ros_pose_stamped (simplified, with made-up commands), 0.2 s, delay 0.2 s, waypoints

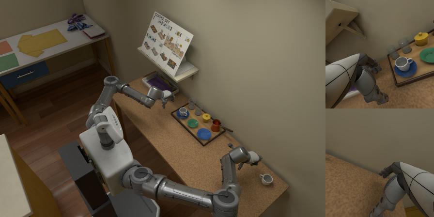R 701 -432 102, 6 -1 -100, 95 -31 6, 104, tips 9 -10 133, 26 113 135, 6 113 135, -11 44 71. L 625 236 119, 9 2 -100, -98 -19 -10, 71, tips 11 -7 134, 25 -94 136, 7 -94 136, -11 -44 72. Base. Camera -116 -690 1360, 40 54 -74, 79 -61 -1
right_pose: {position: {x: 0.7005, y: -0.4319, z: 0.1020}, orientation: {x: 0.808, y: 0.588, z: 0.021, w: 0.024}}
right_gripper: {position: 0.1037}
right_thumb: {thumb_x: 0.0088, thumb_y: -0.0101, thumb_z: 0.1327}
right_index: {index_x: 0.0262, index_y: 0.1129, index_z: 0.1347}
right_middle: {middle_x: 0.0065, middle_y: 0.1130, middle_z: 0.1350}
right_ring: {ring_x: -0.0107, ring_y: 0.0437, ring_z: 0.0713}
left_pose: {position: {x: 0.6253, y: 0.2358, z: 0.1189}, orientation: {x: -0.772, y: 0.634, z: -0.029, w: 0.039}}
left_gripper: {position: 0.0713}
left_thumb: {thumb_x: 0.0114, thumb_y: -0.0067, thumb_z: 0.1342}
left_index: {index_x: 0.0254, index_y: -0.0944, index_z: 0.1358}
left_middle: {middle_x: 0.0074, middle_y: -0.0941, middle_z: 0.1358}
left_ring: {ring_x: -0.0106, ring_y: -0.0436, ring_z: 0.0716}
base: {forward: 0.0000, left: 0.0000, turn_left: 0.000}

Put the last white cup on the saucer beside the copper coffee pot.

right_pose: {position: {x: 0.7225, y: -0.5041, z: 0.1002}, orientation: {x: 0.840, y: 0.542, z: 0.019, w: 0.028}}
right_thumb: {thumb_x: 0.0087, thumb_y: -0.0104, thumb_z: 0.1328}
right_index: {index_x: 0.0261, index_y: 0.1130, index_z: 0.1350}
right_middle: {middle_x: 0.0078, middle_y: 0.1129, middle_z: 0.1345}
right_ring: {ring_x: -0.0107, ring_y: 0.0436, ring_z: 0.0698}
left_pose: {position: {x: 0.6035, y: 0.2820, z: 0.1247}, orientation: {x: -0.753, y: 0.656, z: -0.029, w: 0.038}}
left_gripper: {position: 0.0710}
left_thumb: {thumb_x: 0.0117, thumb_y: -0.0067, thumb_z: 0.1342}
left_index: {index_x: 0.0254, index_y: -0.0946, index_z: 0.1358}
left_middle: {middle_x: 0.0074, middle_y: -0.0942, middle_z: 0.1358}
left_ring: {ring_x: -0.0106, ring_y: -0.0436, ring_z: 0.0717}
base: {forward: -0.0001, left: -0.0002, turn_left: 0.000}
